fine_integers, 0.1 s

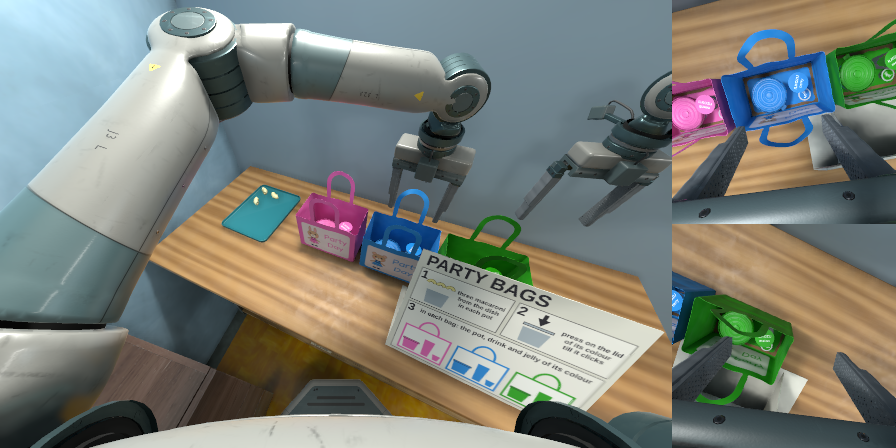R 484 -499 289, -1 1 -100, -14 -99 -1, 128. L 506 -185 291, 8 -5 -100, -47 -88 0, 94. Base. Head 0 49. Camera 134 -4 663, 66 0 -75, 0 -100 0
48351,-49935,28923,-31273,2243,124,12800,50617,-18450,29145,30188,-7567,1358,9372,0,0,0,11,8491

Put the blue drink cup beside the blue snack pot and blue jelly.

48270,-49937,28897,-31281,2247,100,12800,48691,-14700,34555,30361,-7611,584,12772,0,4,4,9,8488
